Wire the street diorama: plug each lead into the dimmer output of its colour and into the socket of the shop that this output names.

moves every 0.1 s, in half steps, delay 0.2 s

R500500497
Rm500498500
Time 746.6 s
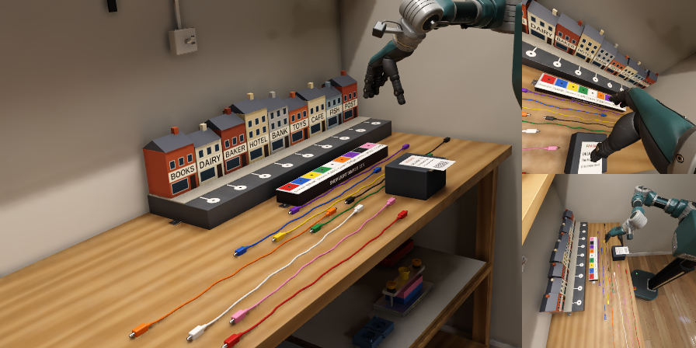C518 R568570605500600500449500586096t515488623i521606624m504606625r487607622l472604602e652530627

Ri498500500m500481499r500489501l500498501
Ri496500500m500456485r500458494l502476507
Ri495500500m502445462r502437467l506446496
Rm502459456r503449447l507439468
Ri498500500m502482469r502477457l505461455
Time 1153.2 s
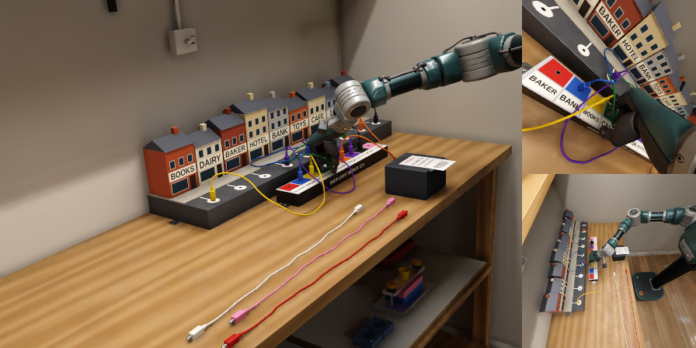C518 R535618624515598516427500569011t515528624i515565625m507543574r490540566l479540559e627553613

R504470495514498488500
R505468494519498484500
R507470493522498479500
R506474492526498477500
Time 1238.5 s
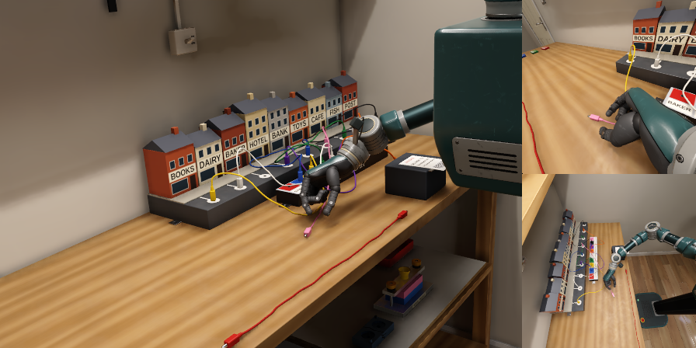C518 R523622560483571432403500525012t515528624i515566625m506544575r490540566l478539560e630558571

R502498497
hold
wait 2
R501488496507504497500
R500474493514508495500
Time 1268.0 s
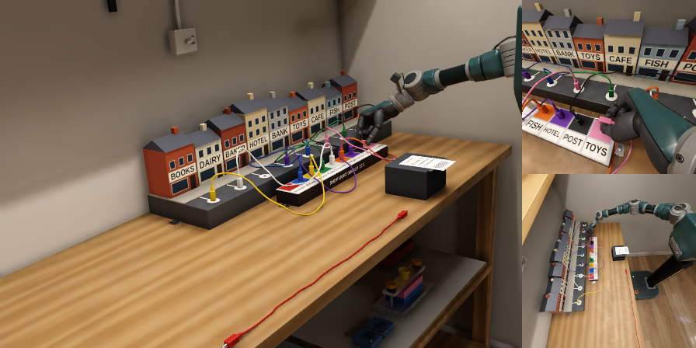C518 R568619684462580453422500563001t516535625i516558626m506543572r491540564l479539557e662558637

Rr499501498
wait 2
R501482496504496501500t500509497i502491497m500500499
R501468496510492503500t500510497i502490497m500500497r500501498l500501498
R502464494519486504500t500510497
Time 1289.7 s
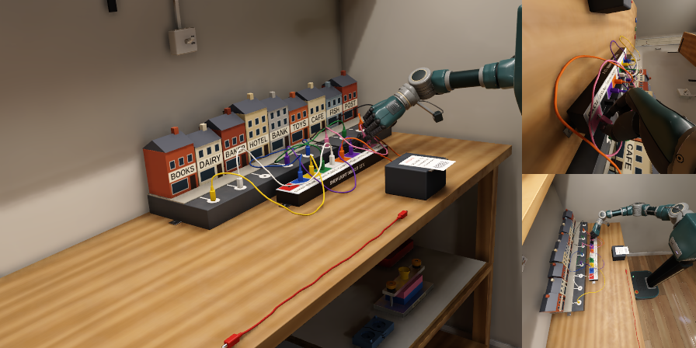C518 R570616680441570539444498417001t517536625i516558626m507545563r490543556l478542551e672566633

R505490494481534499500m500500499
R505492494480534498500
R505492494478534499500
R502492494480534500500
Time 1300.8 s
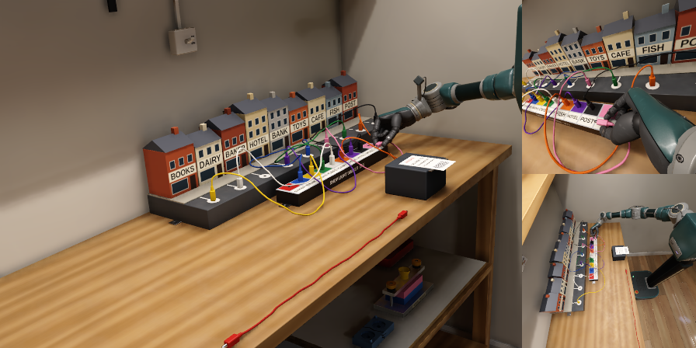C518 R578620677453560435419500559005t515530625i516556626m506544574r490540565l479539559e668571631

R501500496t501510498i501493497m500500497r500500497l500500497
Rm500500497
Rm500500497r500500497
Rm500500497r500500497l501501498
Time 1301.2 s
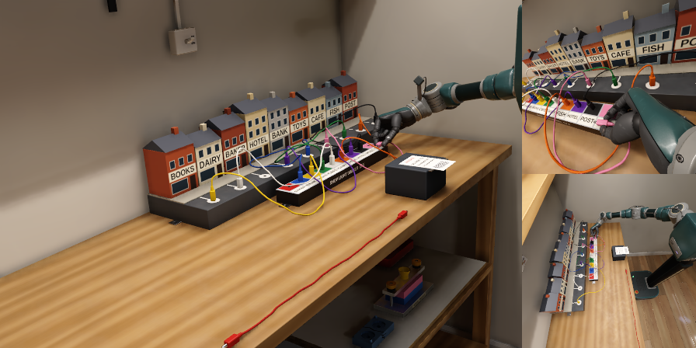C518 R578620677453560435419500559003t515531625i516554626m506544572r491540563l479539558e668571631

Rm500500497l501501498
hold
Rm500500497r499501499l500500498
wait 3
Rt501515495i502486495r500501500
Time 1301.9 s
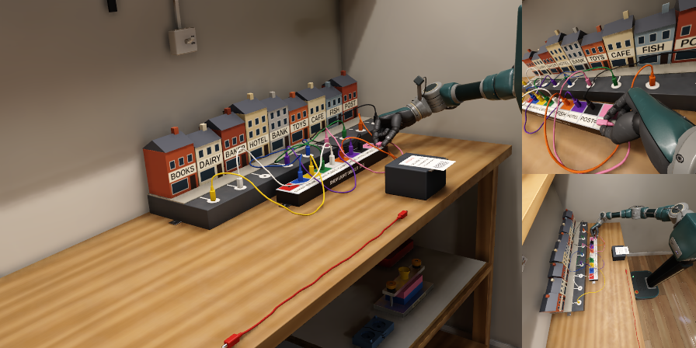C518 R578620677453560435419500559003t515531625i516555626m506544566r490541560l479540554e668571631

Rt502525491i504477490r500501499
Rt503531487i505472485m500500499r500501498l500501499
Rm500501498
Ri505472485r500501498l500501498
Rm500501498r500501498
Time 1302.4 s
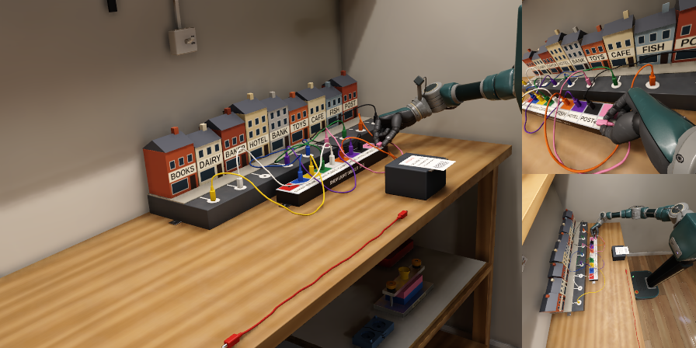C518 R578620677453560435419500559002t515532625i517553626m506544566r490541559l479540553e668571631

hold
hold
R500498497t503527489i505476488m500500499r500501499
R500496497t503525491i504478490
R500494497t503523492i504480491
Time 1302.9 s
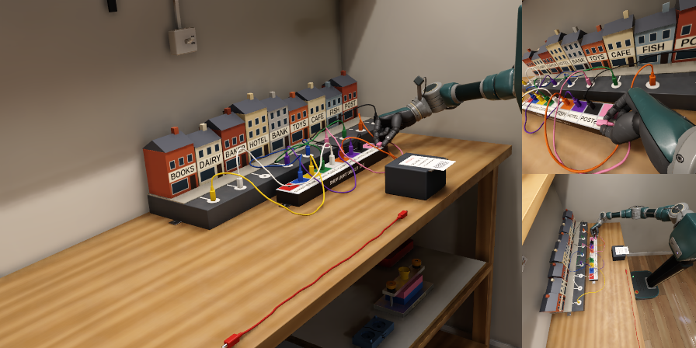C518 R578620677453560435419500559002t515532625i516553625m506545563r490543556l478541551e668571631

R500492497t502521493i503481492
R500488497t502520494i503482493
R500486497i502483493
Rt504515496i499485494
R502496497t505509498i496490496
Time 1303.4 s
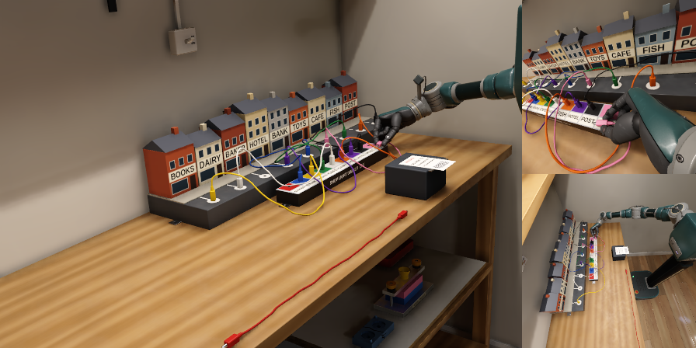C518 R578619677453560435419500559002t514533625i520553626m506545563r490543556l478541551e669571631

Rt506508498i498491497m500500501
Rm500499501r500499501
Rt502509498m500499502l501500501
hold
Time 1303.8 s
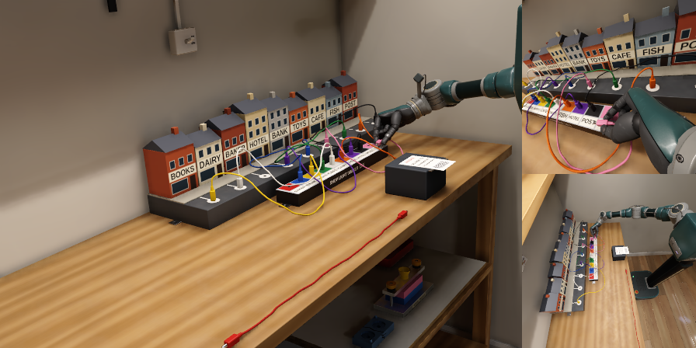C518 R578618677453560435419500559003t515532625i516555626m506545563r490543556l478541551e669570631

hold
R501502496
R501506496
R500508497
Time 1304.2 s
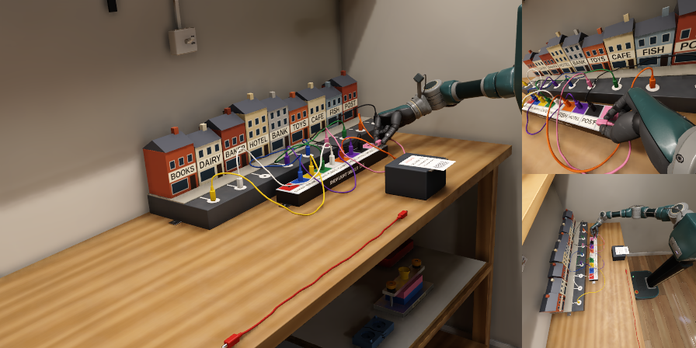C518 R578618677453560435419500559002t516532625i516555626m506544565r490542557l479541552e669570631

R500508497t500509497r500500501
hold
Rt499509497i502490496
hold
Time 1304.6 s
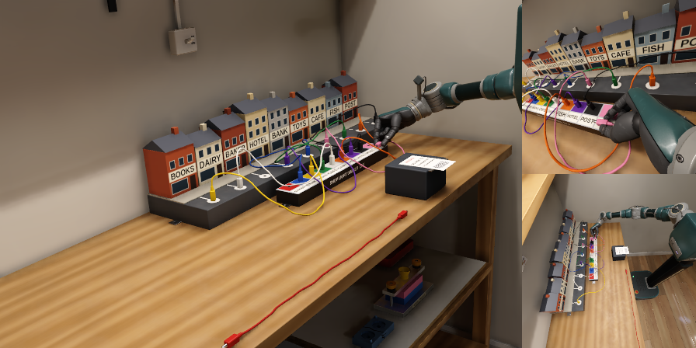C518 R578620677453560435419500559002t517532625i516555626m506544565r490542557l479541552e668571631

Rt499510497i502489496
Rt499511497i502488496m500500499r499500499
R501500496t498513496i502487495l500500499
Rt499517495i503482493
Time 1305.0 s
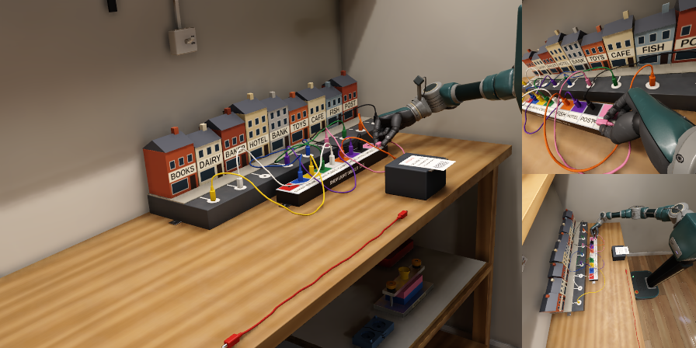C518 R578620677453560435419500559002t517532625i517554626m506544565r490542558l479541552e668571631

Rt500525491i505474488
Rt501529488i505472485r500501499
Ri504472485m500501499
hold
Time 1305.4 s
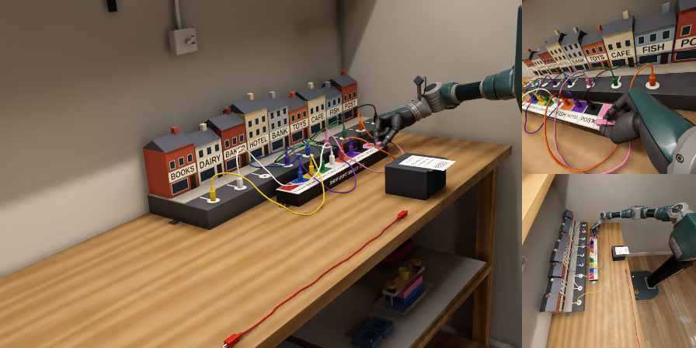C518 R578620677453560435419500559002t516532625i518553626m506544564r490542557l478541551e668571631

hold
R501486496504496501500
R501472496509492501500e504484508
R498466496519486504500t501525491i505475488
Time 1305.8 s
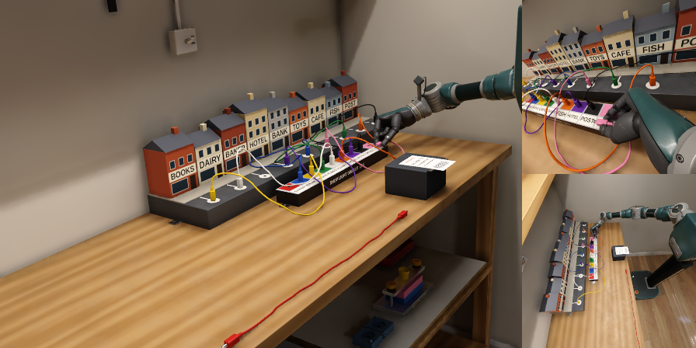C518 R578620677453560435419500559002t516533625i517553626m506545563r490543556l478541551e668571631

R498474496525482506500t501517495i503482493m500500499r500500499
R497480493530478507500t502514496i503486494
R498482496530478507500i503485494
R498482496530478507500
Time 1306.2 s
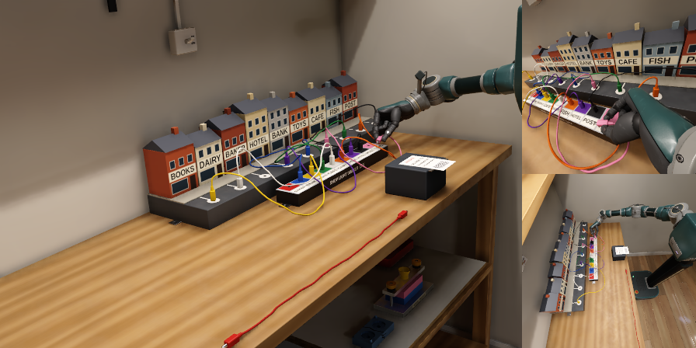C518 R578615677457566438414492551002t513533625i516554626m506545563r490543556l478541551e669569632

R496484495530478507500t503515496
R497484493530476507500
R497484493530476507500
R496484495530478507500
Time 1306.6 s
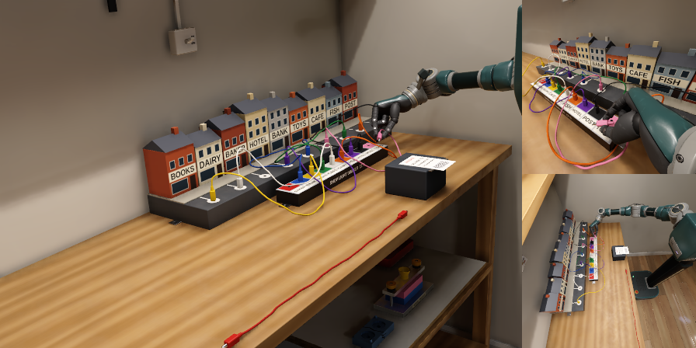C518 R578612677463577448408479533002t513532625i518553626m506545562r490543556l478541551e668567633

R496484495530478507500t504515495
R496486495530478507500
R495488494530478507500
R495488494530478507500
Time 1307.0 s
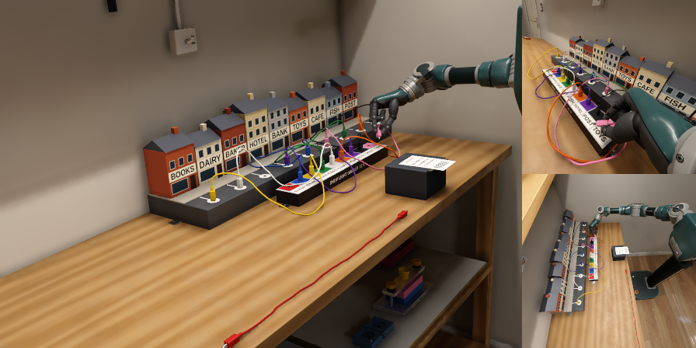C518 R577610677467585459405470512002t513532625i518553626m506545562r490543556l478541551e667566633

R496488495530478507500
R497490493530476507500t505515496m500500501
R497492493531476508500e495492504
R496494495530478507500e498490503
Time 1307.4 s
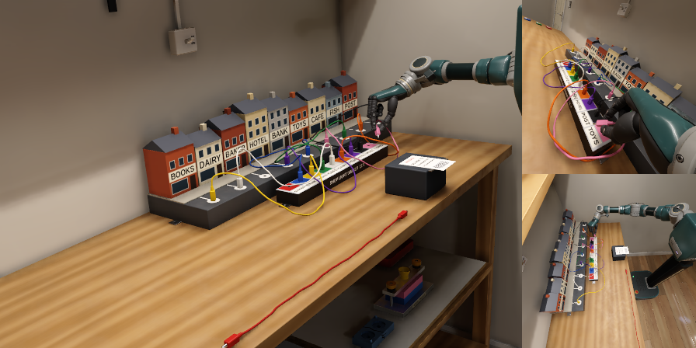C518 R576608677469591473407465490002t514532625i518553626m506545562r490543556l478541551e666565634

R496494495530478507500
R495494494530478507500
R496496495530478507500
R496498495530478507500
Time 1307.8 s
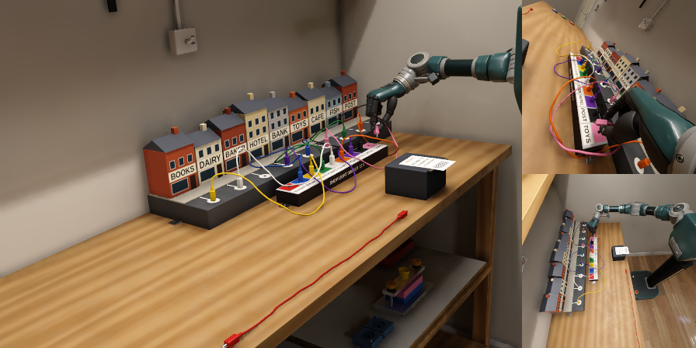C518 R575607677467594488412465467003t516532625i518553626m506545563r490543556l478541551e666564635

R496500495530476507500
R496502495530476507500
R496502495530478507500
R496504495530478507500
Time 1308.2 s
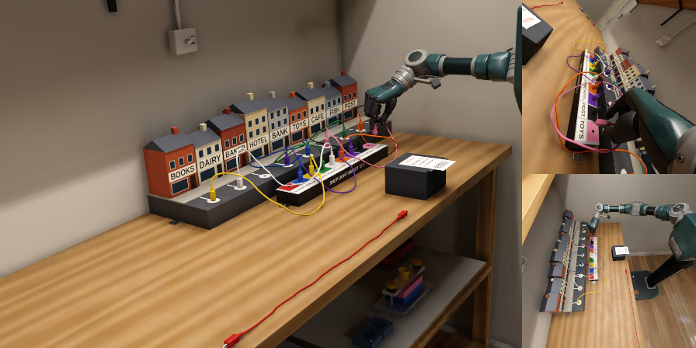C518 R574607677464593503421471446003t516532625i518553626m506545563r490543556l478541551e666564634

R497504498530478507500
R495506496530478507500
R496508495530478507500
R498512496530478507500
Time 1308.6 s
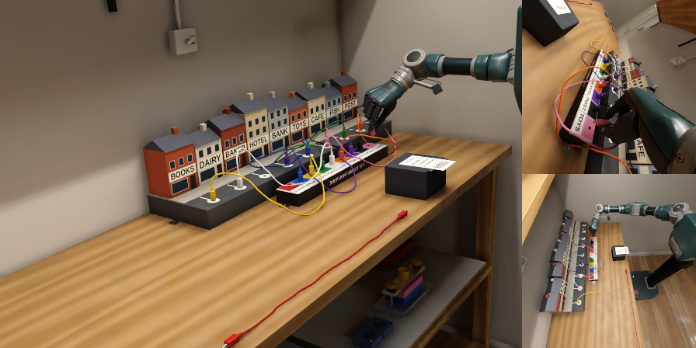C518 R573608678458589516432481429003t516532625i518553626m506545563r490543556l478541551e667564634

R500512497527480507500
R498508499521484505500
R500504497515490503500
R498502496
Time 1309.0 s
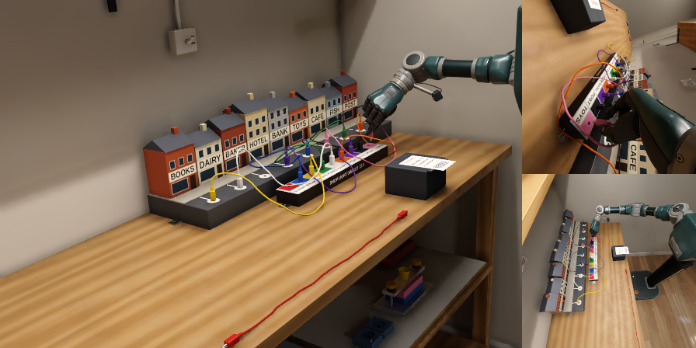C518 R572610678450582527445494417003t516532625i518553626m506545563r490543556l478541551e668566634

R501500496503498500500
hold
hold
hold
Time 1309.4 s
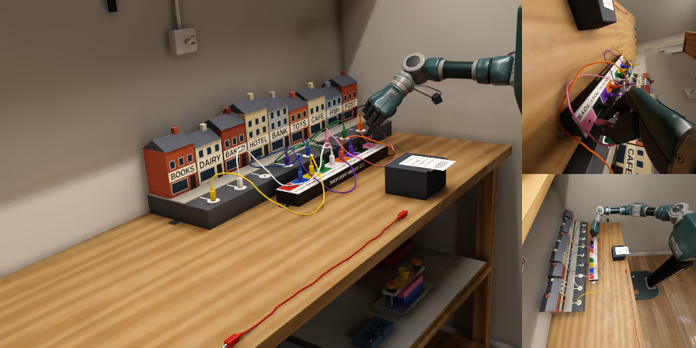C518 R571611678448580530449499414003t516532625i518553626m506545563r490543556l478541551e668566633

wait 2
R497500500495500496500
R496502502490500493500
R494504501492500494500
R498508499495500496500
R501510498
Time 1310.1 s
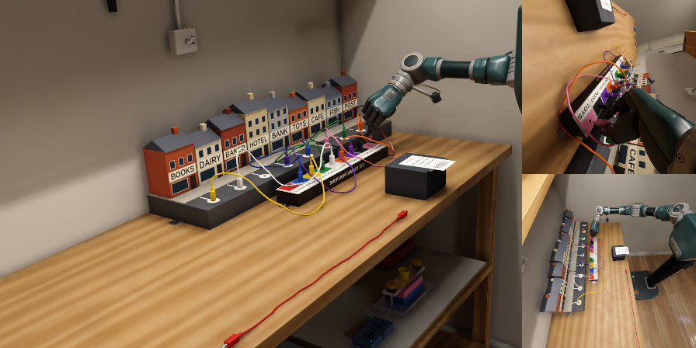C518 R571611678450582527450498414003t516532625i518553626m506545563r490543556l478541551e665566634

R501510498
hold
hold
hold
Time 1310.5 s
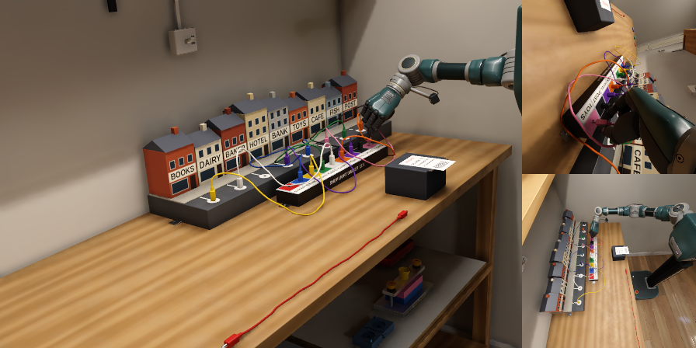C518 R571614679451584525450496414003t516532625i518553626m506545563r490543556l478541551e663566634

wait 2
R500500497
R500502497
hold
R500504497t502517495i501484493
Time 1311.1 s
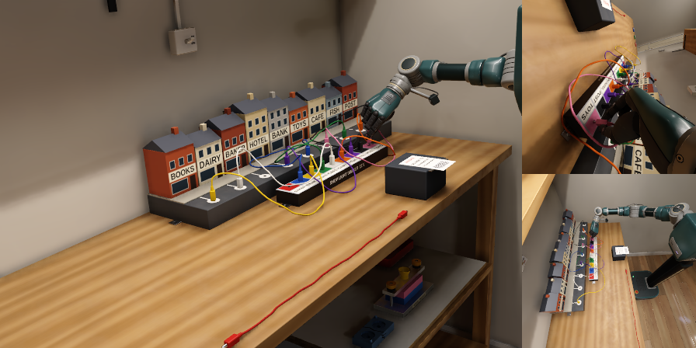C518 R571614679451583525449496414003t516532625i518553626m506545563r490543556l478541551e663567634

Rt502519494i502481492
Rt503522493i503479491
Rt504525491i505477489
Rt504527490i505474487
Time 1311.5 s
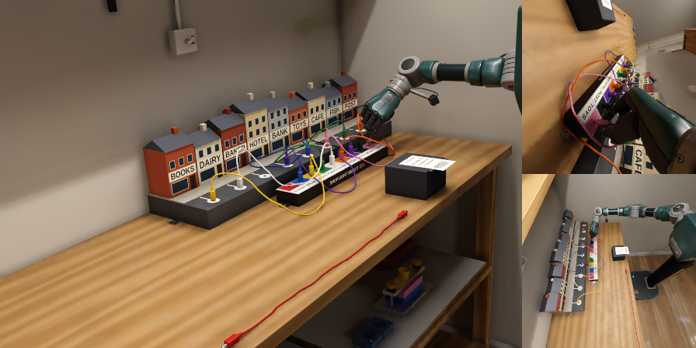C518 R571614679451583525449496414002t515532625i516553626m506545563r490543556l478541551e662567633

Rt504529489i505471485
Rt505529488i506472485
hold
R501498496
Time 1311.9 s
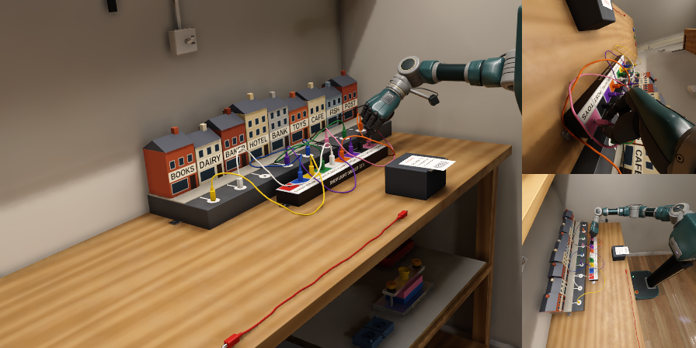C518 R571614679451583525449496414002t515532625i517553626m506545563r490543556l478541551e662567633

R501496496
R500494497
R498492496t503522493i504479491m500500499
Rt502514496i502486495
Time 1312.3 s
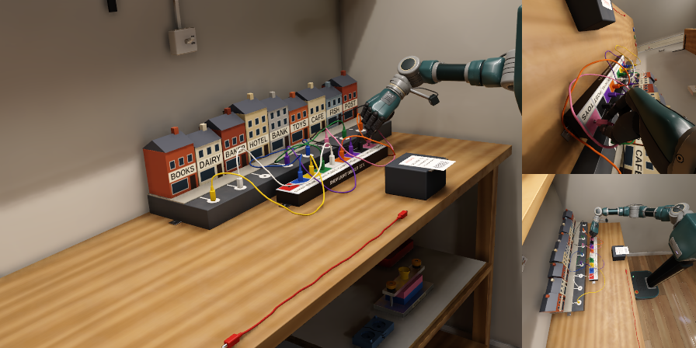C518 R571614679451584525449496414002t515533625i516553626m506545563r490543556l478541551e662567634

R498496496
R498500499i503485494
R498502499
R500504497
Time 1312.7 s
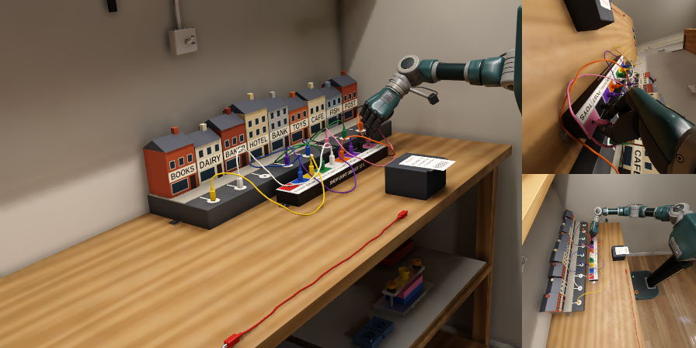C518 R570613679451584525449496414002t516532625i516554626m506545562r490543556l478541551e662566634

R501504496
hold
Rt501516495i501483493
Rt502518494i502480491m500500501
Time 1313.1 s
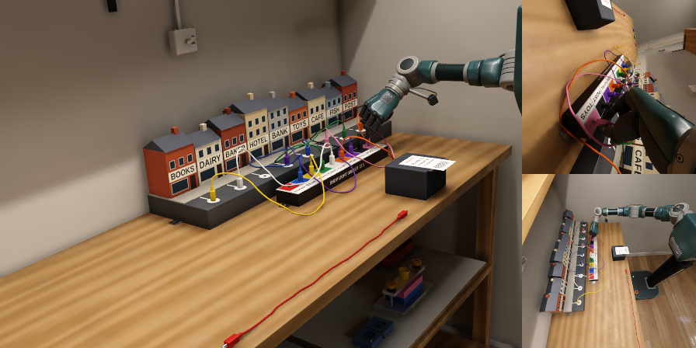C518 R570614679451583525450496414002t516532625i518554626m506545562r490543556l478541551e662567633

Rt502516495i503483493
Rt502518494i503481492
Rt502521493i504479490
Rt503527490i505473487
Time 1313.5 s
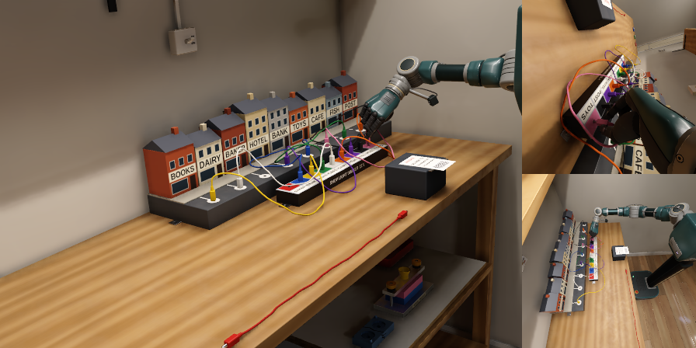C518 R570614679451583525449496414002t515532625i516553626m506545563r490543556l478541551e662567633

R501502498t504530487i503469482
R501502498t505532486i505468482
R501504496t505530488i506471484
R502506497t506532486i507469482
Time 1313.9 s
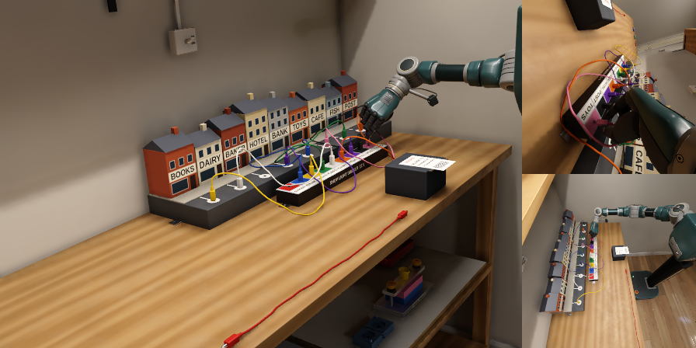C518 R570614679451583525450496414002t514533625i517553626m506545563r490543556l478541551e662567633

hold
hold
hold
R506506502509500501500t506533486i507468482
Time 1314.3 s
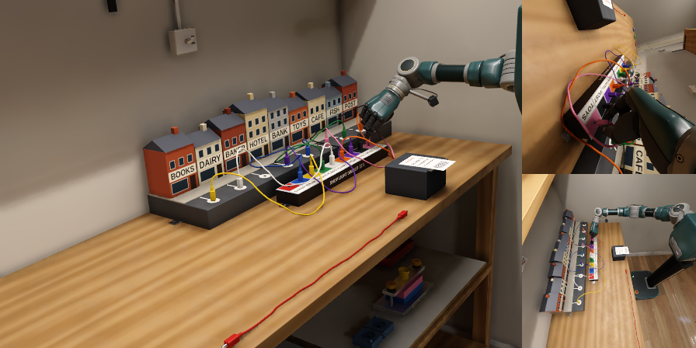C518 R570615679451583525449496414002t514533625i516553626m506545563r490543556l478541551e662567633

R509508504516500505500i507467481e524500500
R510510503t506533485
R508510503
R503510502
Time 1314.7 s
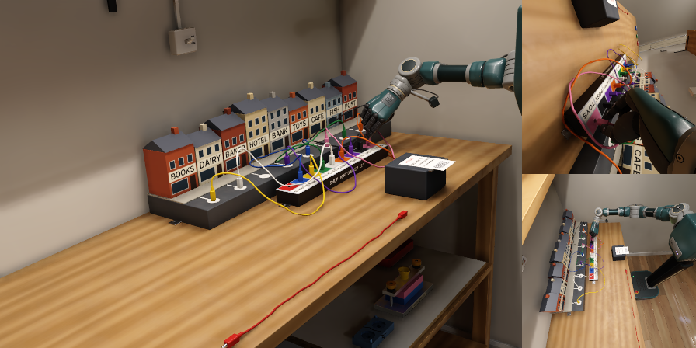C518 R570615679449581530450500414002t516533625i516553626m506545563r490543556l478541551e664567633

hold
Rt502533485
hold
R504510498503500500500t502535484i508466480
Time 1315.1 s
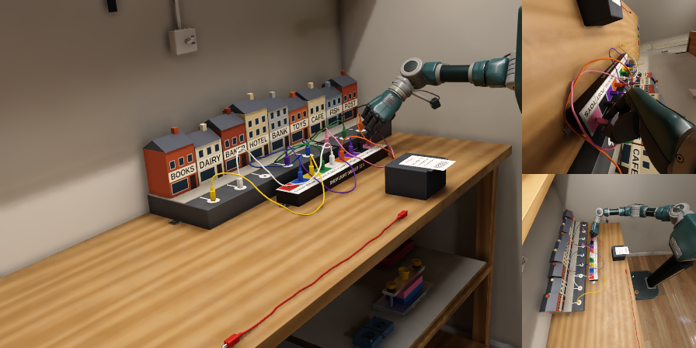C518 R571615680448580531450501414002t517533625i516553626m506545563r490543556l478541551e665567633

R504508495505500506500i508465479
R506508492507500510500
R505510494
R502512497503500502500
R501514498
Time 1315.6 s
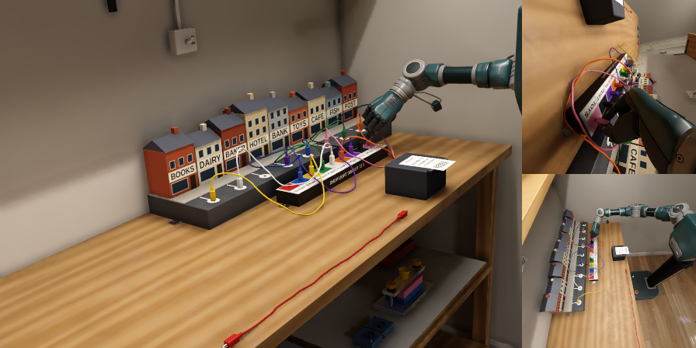C518 R571615679445577533449501414002t517533625i516553626m506545563r490543556l478541551e668568633

R503516500
hold
hold
R502516497502500501500t503537482i508463477
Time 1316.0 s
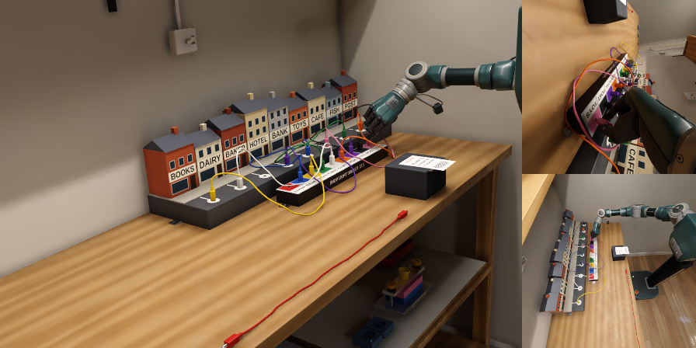C518 R571615679444575534449501414002t516533625i516553626m506545563r490543556l478541551e669569632

R502518497503498502500t503539481i508462476
R504520501502484501500i509462475
R504520505501470498500
R504520508501462498500
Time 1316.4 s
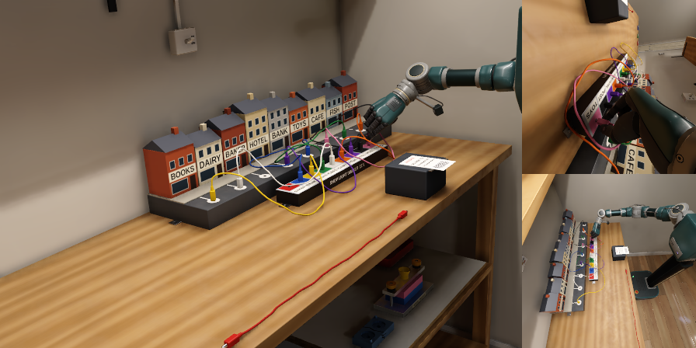C518 R571616679442574535450501413001t514533625i516553626m506545563r490543556l478541551e669569632

R504518508501466498500
R503518502500492497500
R501518498501520496500
R501518496501536496500t508538480i509461476
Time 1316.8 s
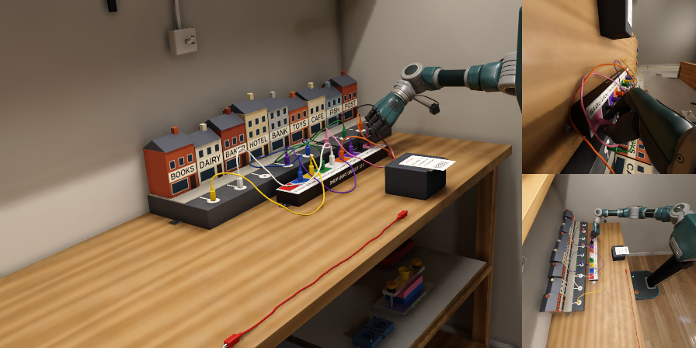C518 R571616679435573521471501404001t512534624i516554626m506545563r490543556l478541551e659568633

R501516496501538498500e556508494
R501516498501526498500
hold
hold
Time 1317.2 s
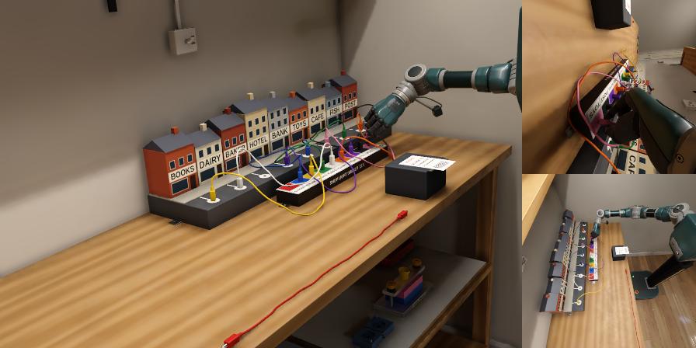C518 R571617678440574532454501411000t509536623i516555626m506545563r490543556l478541551e667570632

hold
R500510503t512536482
R502506501
R503502500
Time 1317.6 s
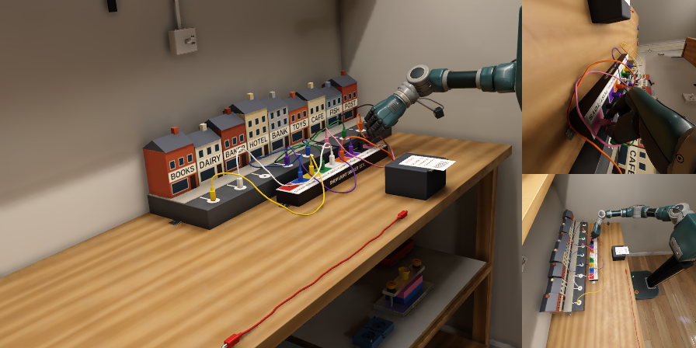C518 R571617678442573535450501414000t509536623i516555626m506545563r490543556l478541551e669570632

R504500498
hold
hold
R501500498
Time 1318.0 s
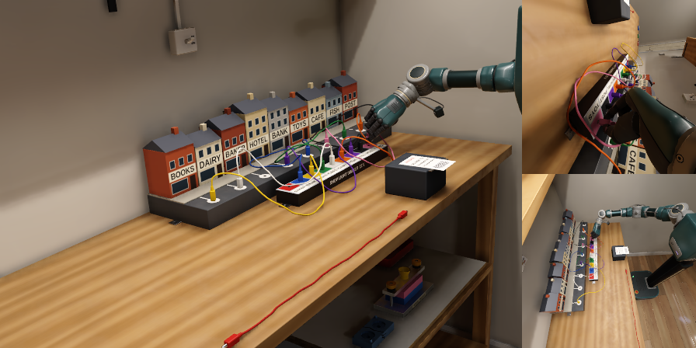C518 R571617678442574535450501414000t510536624i516555626m506545563r490543556l478541551e670570632

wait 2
Rt510530486i507467482m500500499
Rt509525491i505472487
Rt509521493i505476490
Rt508518494i503479491
Rt508517494i503481492
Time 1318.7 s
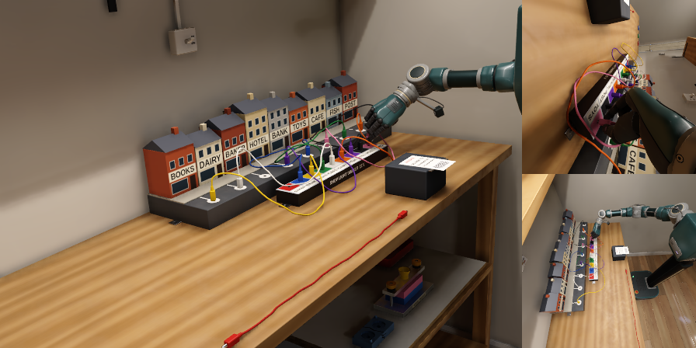C518 R571617678442574535450501414000t511535624i516555626m506545562r490543556l478541551e670569632

Rt507516495i503483493
Rt505514496
Rt505513496
Rt507512497i497484494
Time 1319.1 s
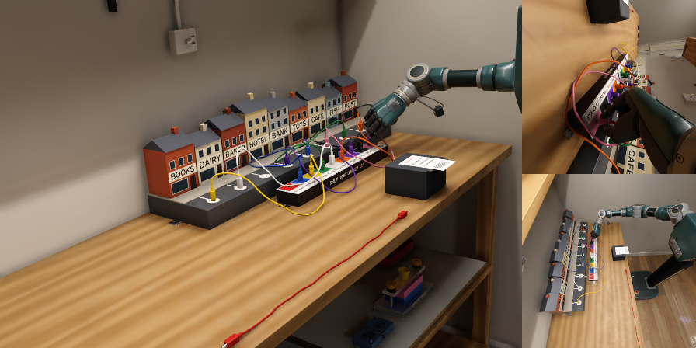C518 R571616678442574535450501414000t514535624i525554626m506545562r490543556l478541551e670569632

Ri498485494
Ri498486494
Rt508513496i499487495
R501502498i500488495
